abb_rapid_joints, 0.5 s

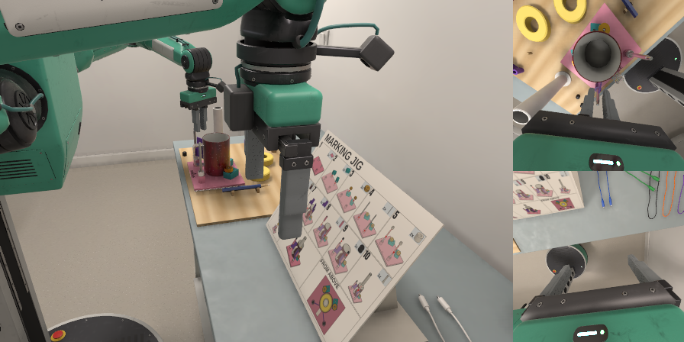R joints 11 112 2 105 114 -96 14, 424 -549 385, 0 0 -100, 0 -100 0, 110. L joints 102 61 -107 126 91 -82 6, 460 274 168, 0 1 -100, -84 -54 -1, 16. Torso joints 653. Base. Camera 313 -871 579, 26 86 -44, 96 -27 2
T_ROB_R: MoveAbsJ [10.9,112.0,1.5,104.7,114.4,-96.4,14.3], vmax, fine, tool0;
T_ROB_R: g_MoveTo 110.0;
T_ROB_L: MoveAbsJ [102.1,61.4,-106.9,125.7,90.7,-81.7,6.3], vmax, fine, tool0;
T_ROB_L: g_MoveTo 16.1;
Set_torso [652.9];
Set_base [0.0,0.0,0.0];

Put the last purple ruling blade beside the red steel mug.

T_ROB_R: MoveAbsJ [11.0,112.1,1.6,104.6,114.5,-96.6,14.2], vmax, fine, tool0;
T_ROB_L: MoveAbsJ [102.3,58.4,-107.2,114.6,92.8,-81.4,9.8], vmax, fine, tool0;
T_ROB_L: g_MoveTo 20.7;
Set_torso [651.3];
Set_base [0.0,0.1,0.0];
